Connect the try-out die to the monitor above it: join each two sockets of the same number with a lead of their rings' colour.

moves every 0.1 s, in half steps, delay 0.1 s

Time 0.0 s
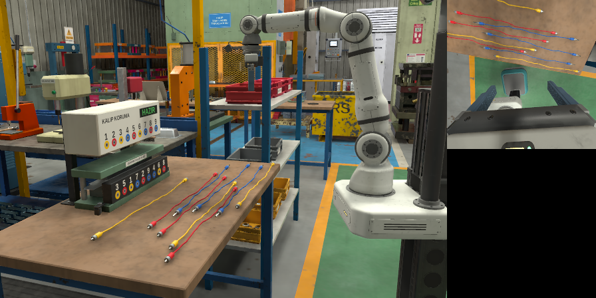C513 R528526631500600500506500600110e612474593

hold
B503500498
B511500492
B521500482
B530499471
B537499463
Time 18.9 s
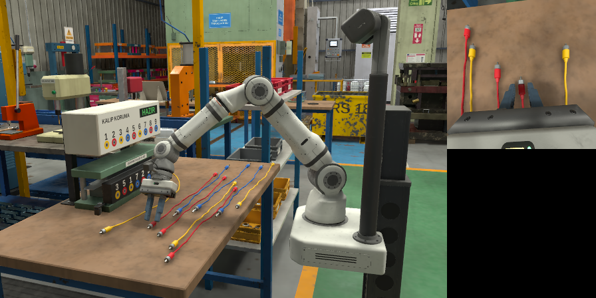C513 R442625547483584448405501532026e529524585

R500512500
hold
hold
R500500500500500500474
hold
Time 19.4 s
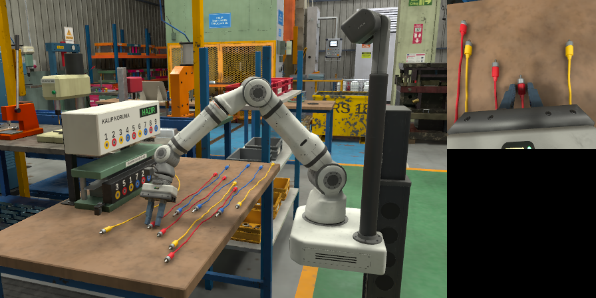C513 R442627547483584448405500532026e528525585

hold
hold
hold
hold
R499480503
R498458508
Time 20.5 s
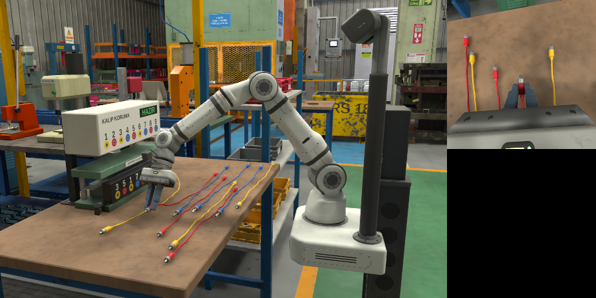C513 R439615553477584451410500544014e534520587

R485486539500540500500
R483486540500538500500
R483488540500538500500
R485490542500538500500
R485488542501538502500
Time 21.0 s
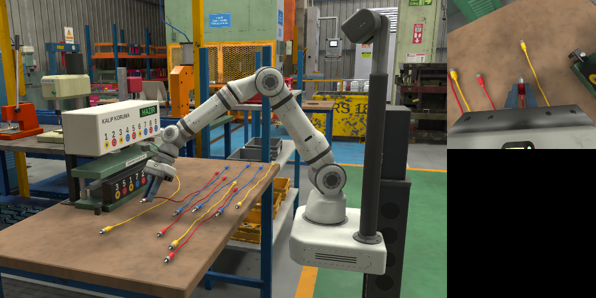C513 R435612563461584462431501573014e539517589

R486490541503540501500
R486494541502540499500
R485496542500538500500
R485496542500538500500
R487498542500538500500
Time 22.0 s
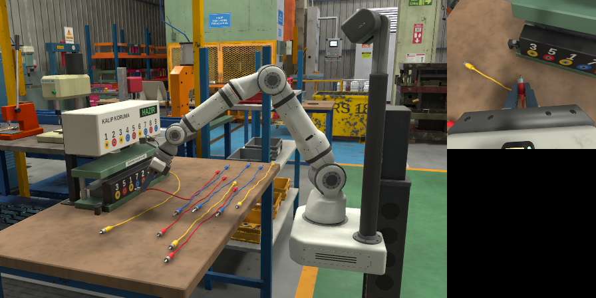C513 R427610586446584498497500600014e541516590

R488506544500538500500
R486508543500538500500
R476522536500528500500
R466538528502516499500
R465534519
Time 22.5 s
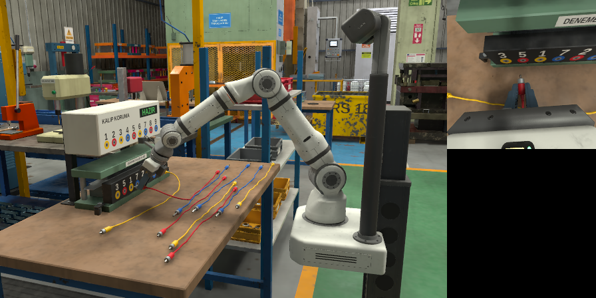C513 R423612597448584515529500596014e535519590

R472516512
R484504506
R494502502
hold
R500498500
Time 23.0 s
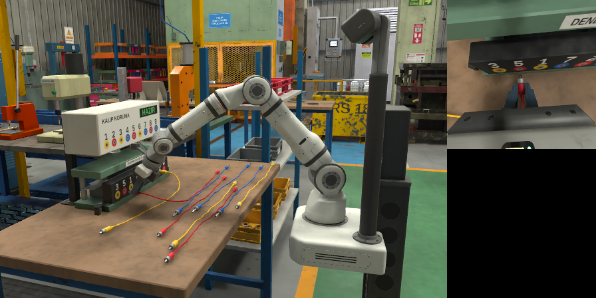C513 R417618600449584517531500595014e529524591

R500498500498502501500
hold
R502498499500500500500
R500500500
R491498501
R484498506500502500500
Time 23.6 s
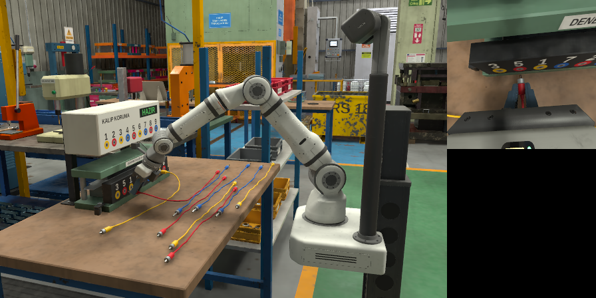C513 R417617600448584517532500595014e529524591

R481498508
R483500507
R482498505
R480498506
R478500507
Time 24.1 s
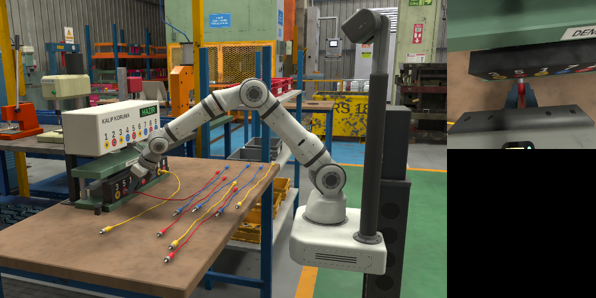C513 R413617602449584518533500594014e526527591

R478500507
R483500507
hold
R489500505
R497500502
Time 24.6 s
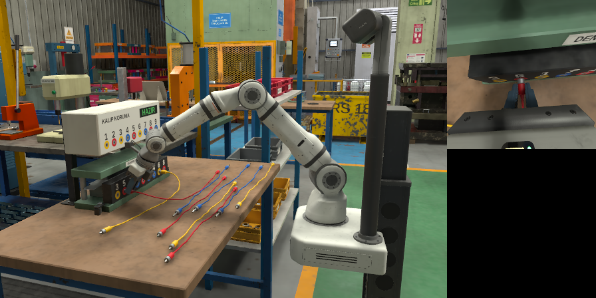C513 R411617602450585518533500594014e524528592

R500500500
R503500501
R504500499
hold
hold
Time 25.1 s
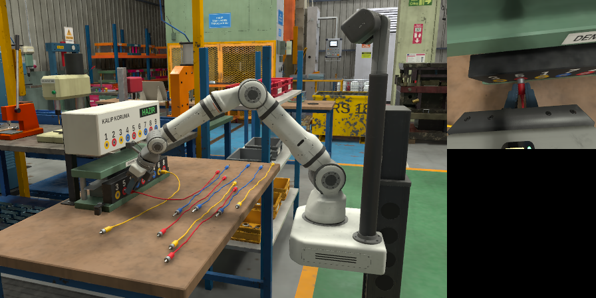C513 R411617602448584518533500595014e525527591

R504500499500500500512
hold
hold
hold
hold
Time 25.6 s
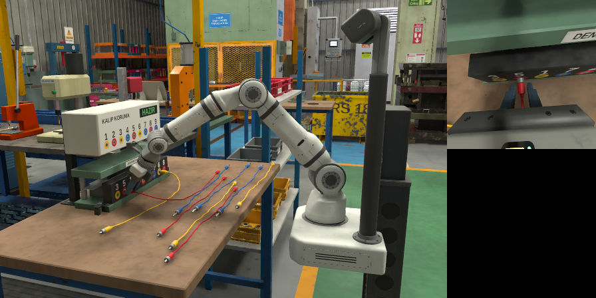C513 R412617602448584518533500595026e526527591

hold
R506490498
R516476494
R529460490500498500500
R540448485500494500500
R544454483500486500500
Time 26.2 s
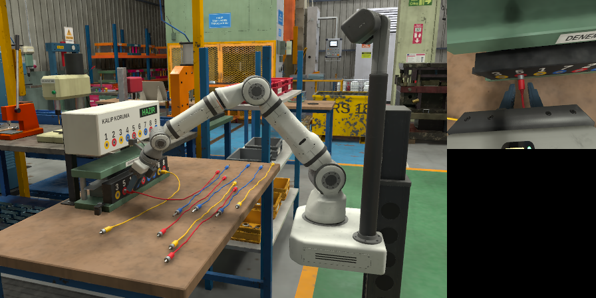C513 R415613601448584517532500595026e529523591

R538472482500474500500
R534488482499466498500
R531492482499464498500
R531494482500464500500
R529496483500464500500
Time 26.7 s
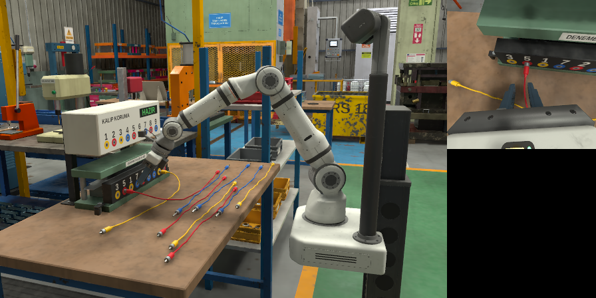C513 R425605596446584504509500600026e541516592

R530496484500464500500
R532498483500462500500
R532500483502462499500
R531502482500462500500
R531504482500462500500
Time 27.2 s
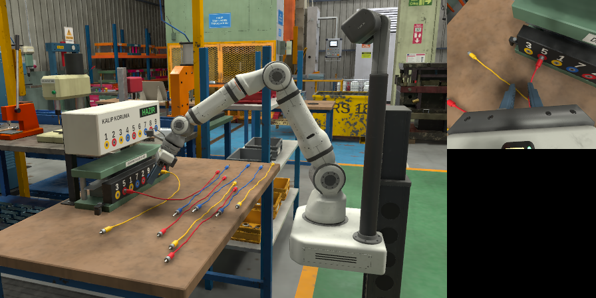C513 R434605591447584487475500597026e546512594

R532506483500462500500
R532508483500464500500
R532508483500464500500
R532510483500462500500
R533512485500462500500
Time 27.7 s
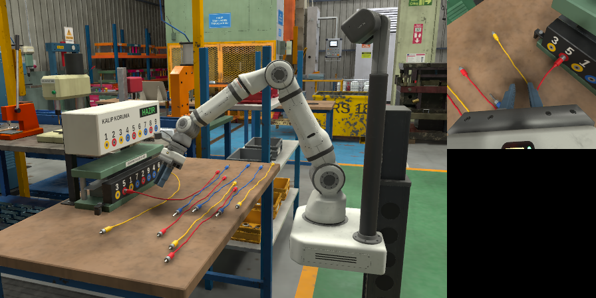C513 R442607586455584470444500583026e549511596

R533512485500462500500
R534510482500464500500
R535510484500464500500
R533510485500464500500
R533510488499464498500
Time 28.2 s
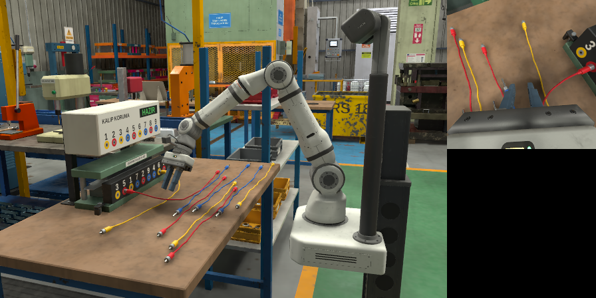C513 R451610582467584456419500559026e548511597

R532510486499466498500
R527508489500472500500
R519506492500480500500
R511504495500488500500
hold
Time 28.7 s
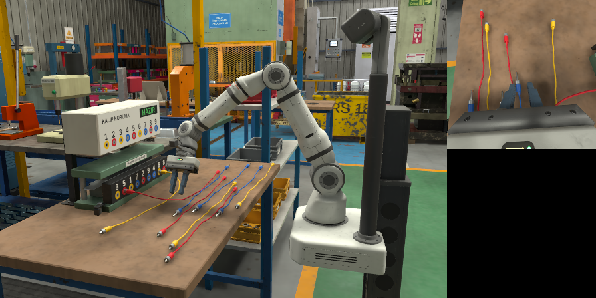C513 R458612579481584449406500535026e547512598

hold
hold
hold
R502516496500498500495
R506534491
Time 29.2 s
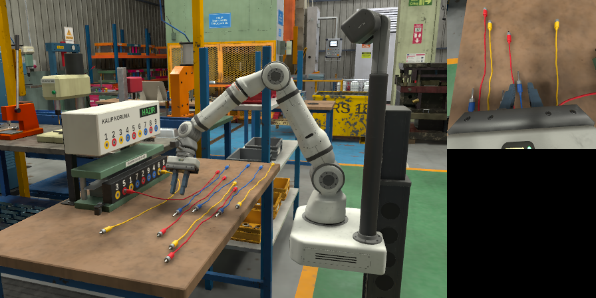C513 R459612579482584448405500533026e546513598

R507548488500496500500
R507550488
R504544492
R501530497
R500514500
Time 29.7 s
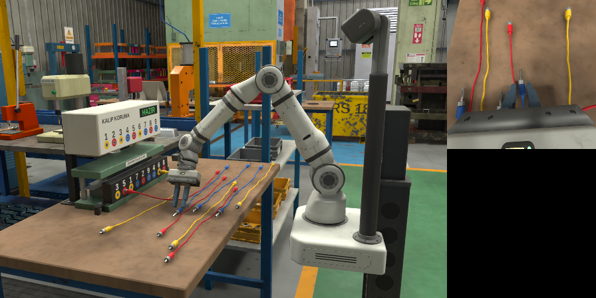C513 R460624576483584448405500530021e541515598

R498504501
R494500502
R491500504
R492500503
hold
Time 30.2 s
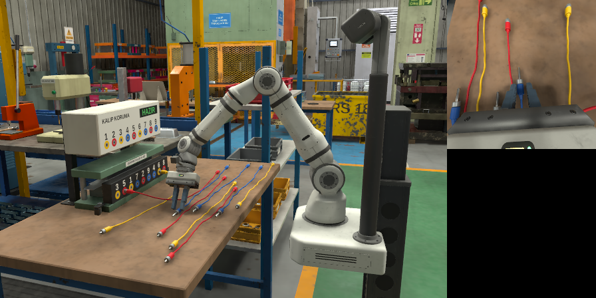C513 R459626577483584448405500530021e539517598

R500506500
R500514500500498500479
hold
hold
R500500500
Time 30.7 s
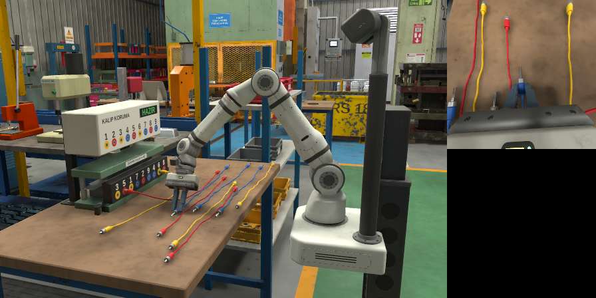C513 R459627577484584448404500529014e538518599

hold
hold
hold
R499480503
R496460508500502500500
R493444514500508500500
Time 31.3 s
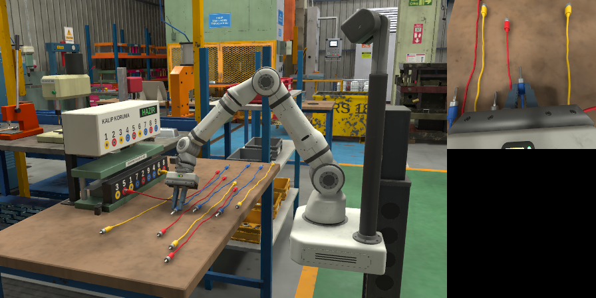C513 R458625577484584448405500530014e538517599

R487442521500516500500
R483456526500526500500
R482476527500532500500
R480486528500536500500
R481486529500536500500
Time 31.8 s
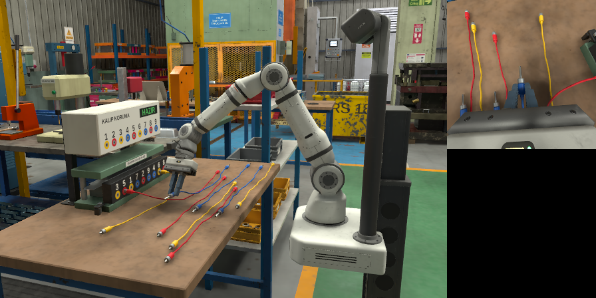C513 R454614583473584452413500549014e545513599

R481486529500538500500
R481488529502538499500
R481488529502536499500
R482488531500536500500
R482490531500536500500
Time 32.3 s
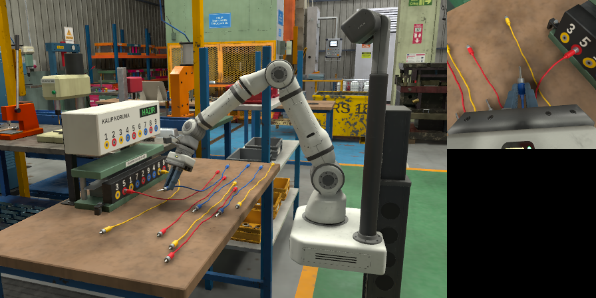C513 R449611591459584464435500576014e550511599

R482492531501536502500
R482494531501538502500
R483494533500538500500
R482496531500536500500
R482498531500536500500
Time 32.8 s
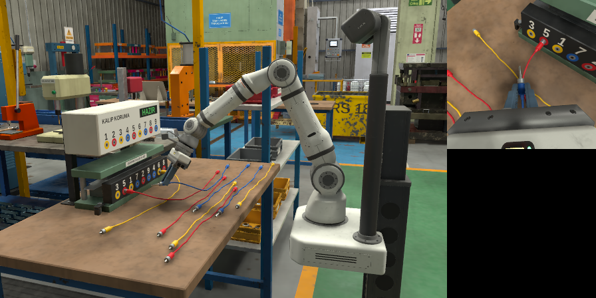C513 R445609600449584480464500593014e552510598

R485500532500536500500
R486502533502536499500
R483504533502538499500
R483504533500538500500
R485504532500536500500
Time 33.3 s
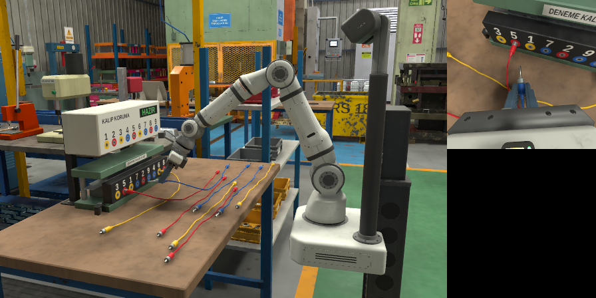C513 R440609609446584499497500600014e550511598

R486504533500536500500
R483506533500538500500
R482510534500536500500
R473524528500524500500
R466538521500512500500
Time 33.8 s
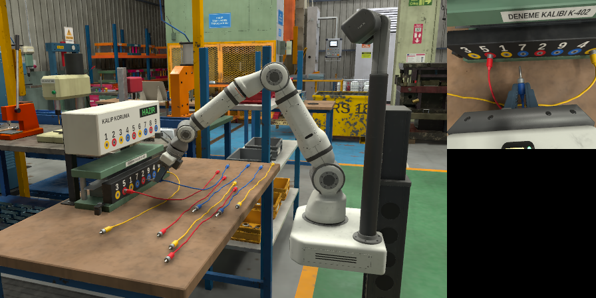C513 R435612617448584516529500596014e545513598

R465530516500506500500
R472514512
R486504507
hold
hold
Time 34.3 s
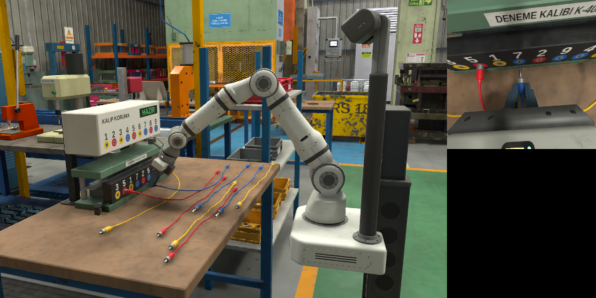C513 R428617621449584518533500594014e536519599

hold
hold
R491498501
R482496502500498500500
R479498504
R483500507
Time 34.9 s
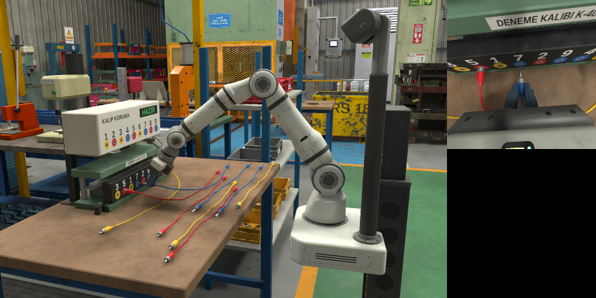C513 R427617621449584518532500595014e535519599

R483498507
R479498504
R482498505499500503500
R477498506
R476498507
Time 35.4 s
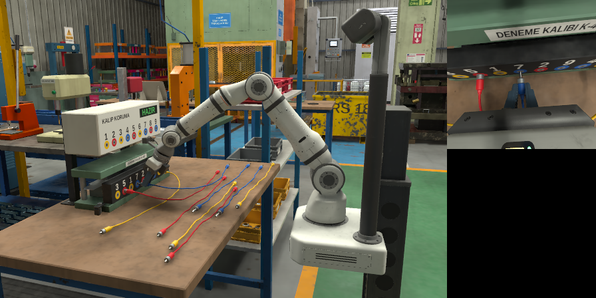C513 R423617622449585518532500595014e532522600

R476498507
R470498508
R466498511
R474498508
R483498504
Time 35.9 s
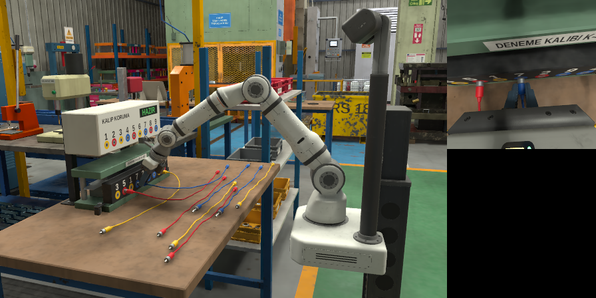C513 R419617624450585517532500595014e529524601

R489498502
R497498499
R501498497
R505498497
hold
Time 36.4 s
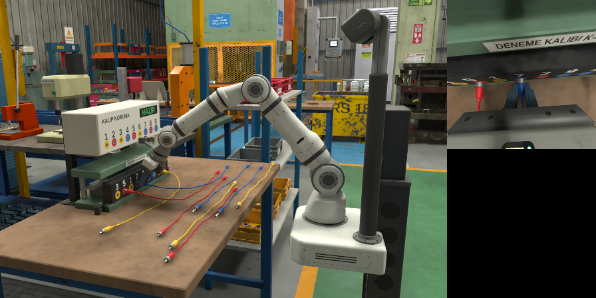C513 R419617624449584517532500595014e530524601

hold
R505496497500500500512
hold
hold
hold
hold
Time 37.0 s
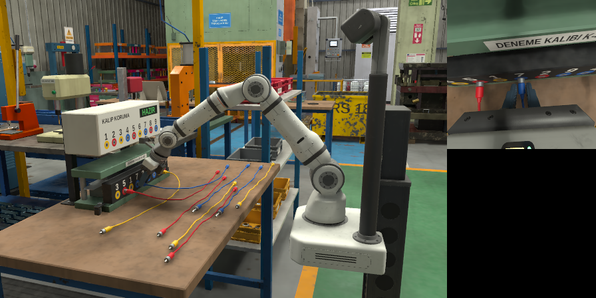C513 R419617624448584518533500595019e530523601

hold
R502498499
R512484497
R524470493
R539454493500502500500
